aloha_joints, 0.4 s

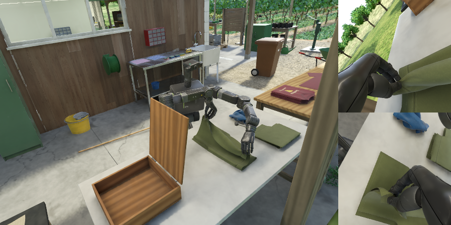R joints 121 13 -88 101 114 -81 -8, 364 36 179, 5 -42 -91, -11 90 -42, 0, tips 15 35 125, 21 50 125, 7 50 126, -13 48 122, -28 49 109. L joints 93 29 -82 57 106 -40 -38, 736 128 77, 29 -15 -94, -58 76 -30, 0, tips 16 -39 125, 21 -54 125, 5 -51 127, -13 -47 121, -28 -48 110. Torso joints 186. Base. Camera 1628 -582 982, -86 21 -47, 28 95 -9
[1.625, 0.510, -1.430, 0.991, 1.847, -0.696, -0.663, 0.00, 0.016, -0.039, 0.125, 0.021, -0.054, 0.125, 0.005, -0.051, 0.127, -0.013, -0.047, 0.121, -0.028, -0.048, 0.110, 2.114, 0.226, -1.530, 1.769, 1.990, -1.411, -0.139, 0.00, 0.015, 0.035, 0.125, 0.021, 0.050, 0.125, 0.007, 0.050, 0.126, -0.013, 0.048, 0.122, -0.028, 0.049, 0.109, 0.186, 0.000, 0.000, 0.000]

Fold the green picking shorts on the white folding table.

[1.636, 0.507, -1.456, 0.989, 1.868, -0.682, -0.666, 0.00, 0.019, -0.070, 0.110, 0.020, -0.040, 0.119, 0.005, -0.039, 0.120, -0.013, -0.047, 0.121, -0.028, -0.048, 0.110, 2.113, 0.225, -1.531, 1.768, 1.990, -1.411, -0.138, 0.00, 0.018, 0.068, 0.110, 0.019, 0.032, 0.118, 0.005, 0.040, 0.121, -0.013, 0.047, 0.121, -0.028, 0.049, 0.109, 0.186, 0.000, 0.002, 0.000]
